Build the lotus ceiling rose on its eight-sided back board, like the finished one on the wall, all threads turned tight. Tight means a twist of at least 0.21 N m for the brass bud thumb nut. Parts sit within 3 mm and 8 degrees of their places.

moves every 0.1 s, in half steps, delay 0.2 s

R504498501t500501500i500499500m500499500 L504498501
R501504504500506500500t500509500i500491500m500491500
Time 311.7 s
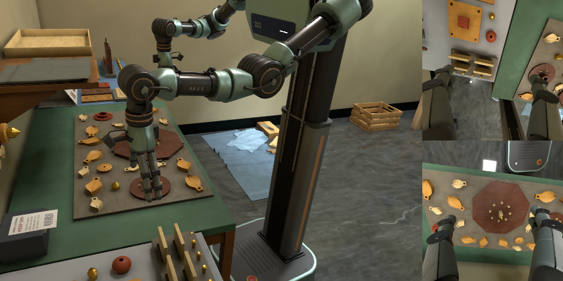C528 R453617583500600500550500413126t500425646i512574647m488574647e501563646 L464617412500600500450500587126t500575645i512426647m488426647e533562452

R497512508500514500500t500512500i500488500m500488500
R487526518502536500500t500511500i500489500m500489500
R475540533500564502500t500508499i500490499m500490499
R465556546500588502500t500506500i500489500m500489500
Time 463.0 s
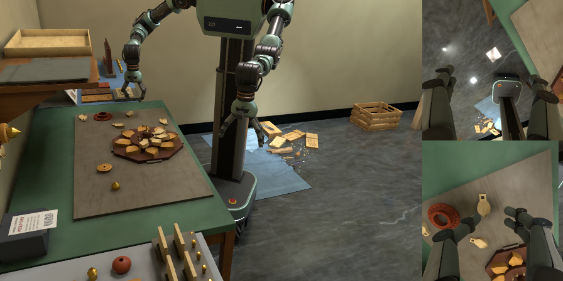C528 R406657642500600500600500505040t500471645i512528647m488528647e406579720 L531637510500600500405500532126t500575645i512426647m488426647e557581585

R502512502e500518498 L502512500e500512498
hold
hold
hold
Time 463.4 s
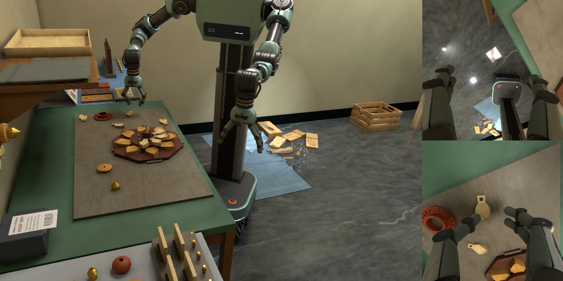C528 R406662642500600500600500505040t500471645i512528647m488528647e406585720 L531642510500600500405500532126t500575645i512426647m488426647e557587585

hold
R496504497t500497500i500503500m500503500 L502500502
R487510494
R475516488500498498500t500498500
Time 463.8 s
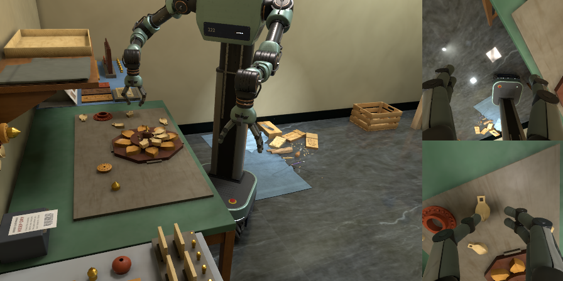C528 R406662642500600500600500505041t500471645i512528647m488528647e406585720 L531642510500600500405500532126t500575645i512426647m488426647e557587585

R468520485500496500500
R475522488
R486520496
R498516502
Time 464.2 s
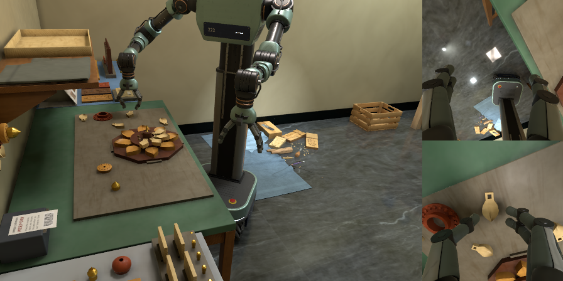C528 R400666639500600500600500507045t500468645i512531647m488531647e409590717 L531642510500600500405500532126t500575645i512426647m488426647e557587585

R502510502
R502504500
hold
hold
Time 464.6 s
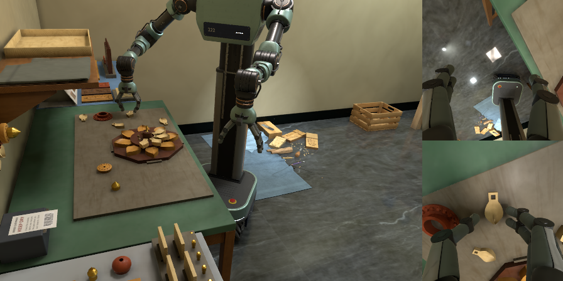C528 R399670639500600500600500507046t500468645i512531647m488531647e411594716 L531642510500600500405500532126t500575645i512426647m488426647e557587585

hold
R504502501498500500500
R504510501
R502516500
R502518498
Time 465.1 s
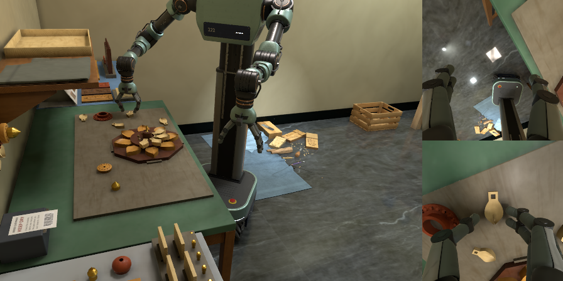C528 R399670639500600500600500507046t500468645i512531647m488531647e412595716 L531642510500600500405500532126t500575645i512426647m488426647e557587585

R504518501
R502514502
hold
hold
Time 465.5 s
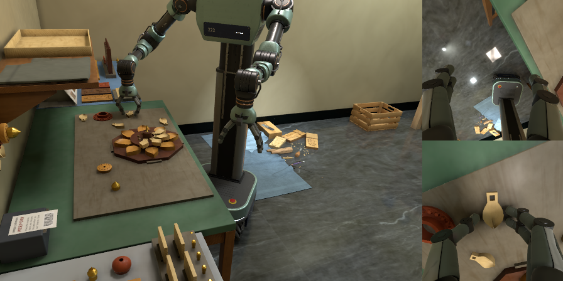C528 R399674638500600500600500507046t500468645i512531647m488531647e415598715 L531642510500600500405500532126t500575645i512426647m488426647e557587585

R502498500
hold
Rt500504500i500496500m500495500
R502498500500502500500t500512500i500488500m500488500
Rt500512500i500488500m500487500
Rt500503499i500498499m500497499
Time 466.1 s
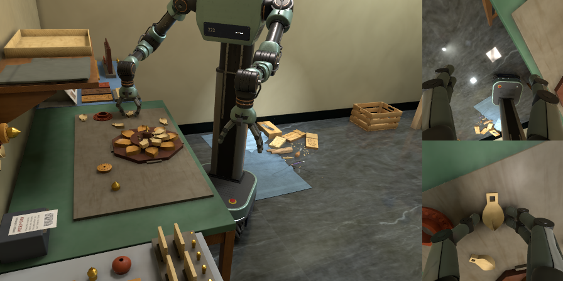C528 R399675638500600500600500507045t500468645i512531647m488531647e416599715 L531642510500600500405500532126t500575645i512426647m488426647e557587585

Rt500506497i500494498m500497498
R500496502t500512495i500490496m500493497
R502492502t500514495i500488496m500491497
R504486501t500514495i500487496m500490497
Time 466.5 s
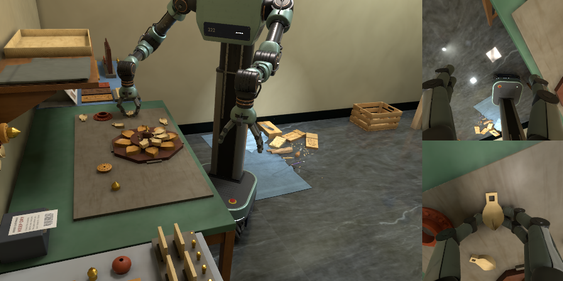C528 R399675638500600500600500506032t500475645i512525647m488523646e416599714 L531642510500600500405500532126t500575645i512426647m488426647e557587585

R506480497500508500500t500514496
R512480484500530500500
R523484469500554500500m500491498
R533488452500576500500t500509498i500491498m500495499
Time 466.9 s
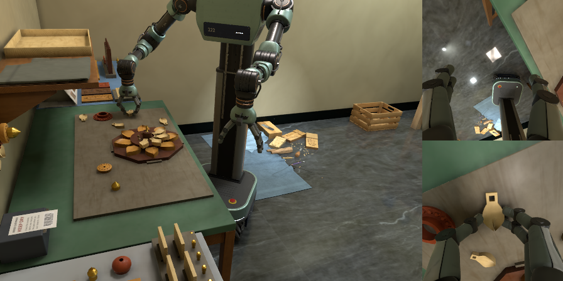C528 R400673638500600500600500504030t500477645i512524646m488522646e415598715 L531642510500600500405500532126t500575645i512426647m488426647e557587585

R538488443500592500500t500509497
R543488437500600500500t500510497i500490498
R543488437500604500500t500512496i500489497m500493498
R543486437500604500500t500514496i500487497m500492498
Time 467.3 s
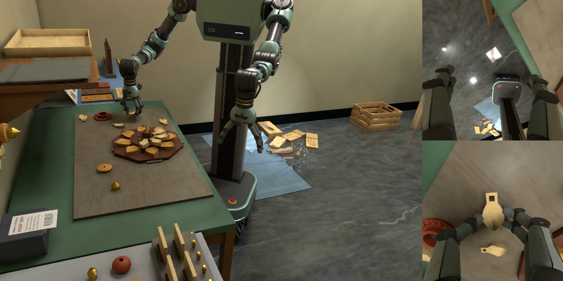C528 R406670628500600500588499453030t500476645i512525646m488522646e423607706 L531642510500600500405500532126t500575645i512426647m488426647e557587585

R543482437500604500500t500514495i500487496m500491497
R543480439500602500500
R543478439500602500500
R543478439500602500500
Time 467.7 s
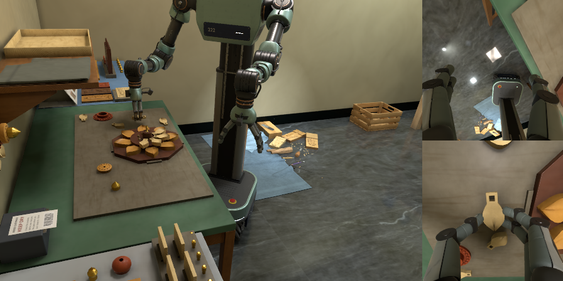C528 R415668614500600500530500405030t500477645i512525647m488522646e436617691 L531642510500600500405500532126t500575645i512426647m488426647e557587585

R541480439500602500500
R541482437500604500500
R541484439500602500500
R543488439500604500500
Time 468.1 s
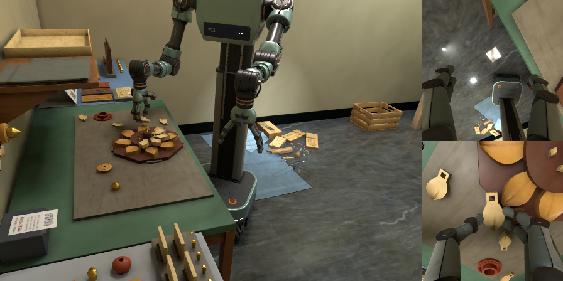C528 R424664600500600500455500411029t500477645i512525647m488522646e448620675 L531642510500600500405500532126t500575645i512426647m488426647e557587585

R543490439500602500500
R536494448500588502500
R528496458498574502500
R518500474498546500500
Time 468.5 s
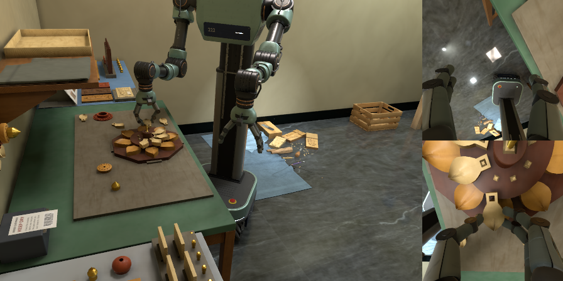C528 R433661587501600500406501466029t500477645i512525647m488522646e457618661 L531642510500600500405500532126t500575645i512426647m488426647e557587585

R508502489498520500500t500511496i500488496m500493498
R502504500500506500500t500509497i500490497m500495499
hold
R500500502
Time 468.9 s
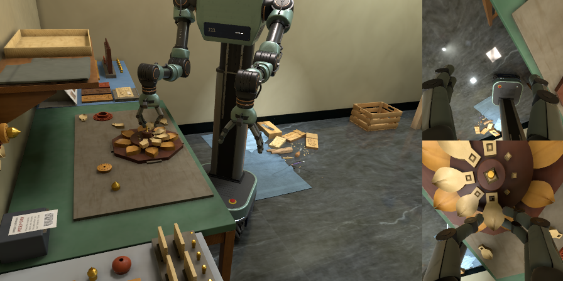C528 R437661580500600500400500502030t500477645i512525646m488522646e461616655 L531642510500600500405500532126t500575645i512426647m488426647e557587585

hold
hold
hold
hold
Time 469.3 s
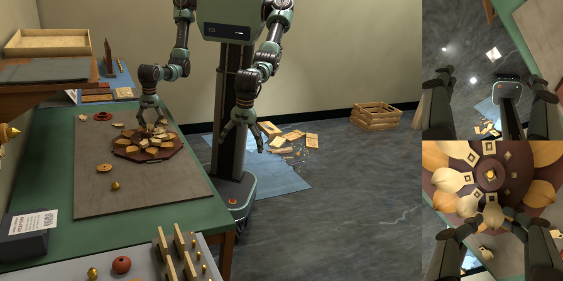C528 R437662580500600500400500502030t500476645i512525646m488522646e461616655 L531642510500600500405500532126t500575645i512426647m488426647e557587585

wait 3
R499498506500502500500
R499498510500504500500
R500500512500506500500
R501504508
R501508504
R502510502
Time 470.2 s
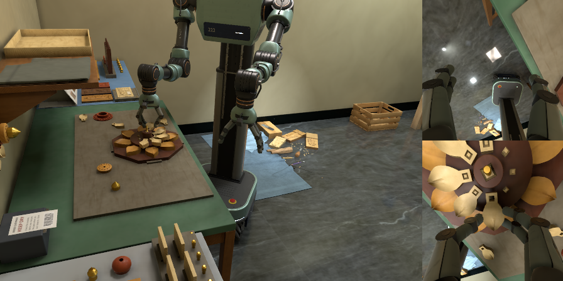C528 R437662582500600500400500505030t500476645i512525646m488522646e461617657 L531642510500600500405500532126t500575645i512426647m488426647e557587585

R502508502
R500506502
R500508502
R500508502
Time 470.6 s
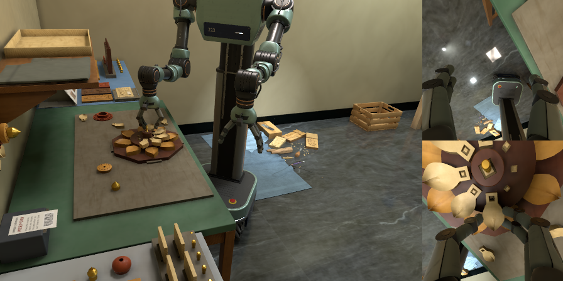C528 R437664582500600500400500506030t500476645i512524646m488522646e461617657 L531642510500600500405500532126t500575645i512426647m488426647e557587585

Rt500511497
hold
Ri500489497m500494498
Rt500512496m500493498
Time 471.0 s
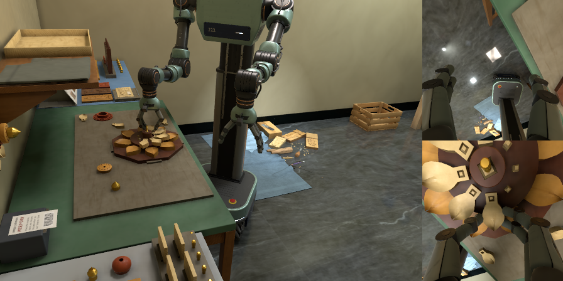C528 R437666582500600500400500506030t500476645i512524646m488522646e461617657 L531642510500600500405500532126t500575645i512426647m488426647e557587585

Rt500507498i500493498m500496499
Rt500501500i500499500m500499500
Rt500499500i500501500m500501500
Rt500498500i500503500m500503500
R500496502t500497500i500504500m500504500
R500488502i500503500
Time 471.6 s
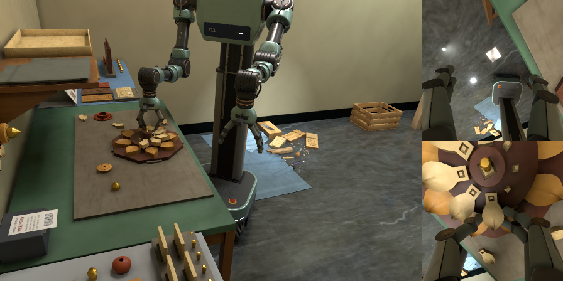C528 R437666582500600500400500506032t500475645i512525646m488522646e461617657 L531642510500600500405500532126t500575645i512426647m488426647e557587585

R500476502i500501500m500503500
R500466502t500499500m500503500
R502466512500496500500t500499500m500502500
R509478536500486500500t500499500
